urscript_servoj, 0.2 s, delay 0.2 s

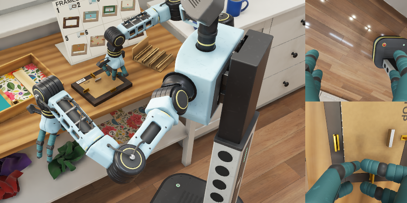R joints 79 34 -94 95 77 -80 84, 485 -113 57, 5 -2 -100, 94 -35 5, 0, tips 1 0 133, 19 13 106, -19 13 106, -19 -12 105. L joints -33 82 58 110 92 -115 105, 350 470 269, 0 0 -100, 0 -100 0, 112, tips 19 66 131, 19 -66 131, -19 -66 131, -19 66 131. Torso joints 649. Base. Camera -332 1241 1371, 31 -67 -68, -89 -45 3
servoj([1.3854, 0.5872, -1.6428, 1.6628, 1.3438, -1.4009, 1.4612]) # right
rq_move(255) # right
set_thumb([0.001, 0.000, 0.133]) # right
set_index([0.019, 0.013, 0.106]) # right
set_middle([-0.019, 0.013, 0.106]) # right
set_ring([-0.019, -0.012, 0.105]) # right
servoj([-0.5806, 1.4386, 1.0169, 1.9143, 1.6120, -2.0145, 1.8265]) # left
rq_move(0) # left
set_thumb([0.019, 0.066, 0.131]) # left
set_index([0.019, -0.066, 0.131]) # left
set_middle([-0.019, -0.066, 0.131]) # left
set_ring([-0.019, 0.066, 0.131]) # left
set_torso([0.649])
set_base([0.000, 0.000, 0.0000])

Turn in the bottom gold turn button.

servoj([1.3561, 0.5003, -1.6829, 1.7022, 1.3195, -1.3829, 1.5962]) # right
set_thumb([0.001, 0.001, 0.133]) # right
set_index([0.019, 0.013, 0.105]) # right
set_ring([-0.019, -0.013, 0.105]) # right
servoj([-0.5795, 1.4412, 1.0177, 1.9147, 1.6145, -2.0157, 1.8292]) # left
set_base([0.000, 0.000, 0.0004])
